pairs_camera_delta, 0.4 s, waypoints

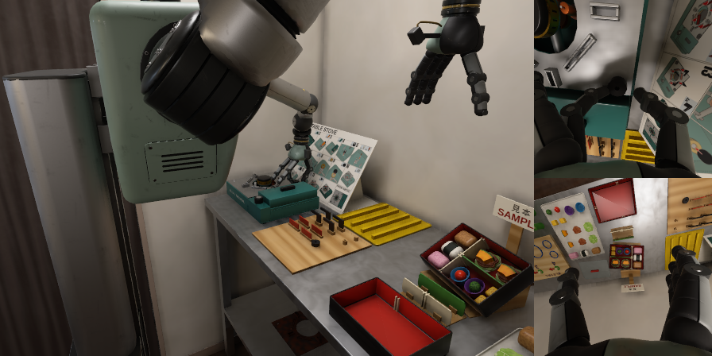R 340 -145 660, 2 94 34, -34 -32 89, 126, tips 0 -75 145, 23 74 147, 0 74 147, -23 74 147. L 126 6 1398, -4 95 30, 88 -10 45, 33, tips 0 25 144, 23 -102 129, 0 -26 147, -23 -102 130. Base. Camera 1432, -3 -94 -34

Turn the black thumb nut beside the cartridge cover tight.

R: position x=-2 y=-1 z=+1 rotation rx=-0.1 ry=+0.0 rz=-0.1 index index_x=+0 index_y=+0 index_z=+0 middle middle_x=+0 middle_y=+0 middle_z=+0 ring ring_x=+0 ring_y=+0 ring_z=+0 | L: position x=-26 y=-4 z=+17 rotation rx=+0.3 ry=+0.1 rz=-0.2 grip=-2 thumb thumb_x=+0 thumb_y=+1 thumb_z=+0 index index_x=+0 index_y=+0 index_z=+0 middle middle_x=+0 middle_y=+2 middle_z=+0 ring ring_x=+0 ring_y=+0 ring_z=+0 | base forward=+0 left=+0 turn_left=+0.0
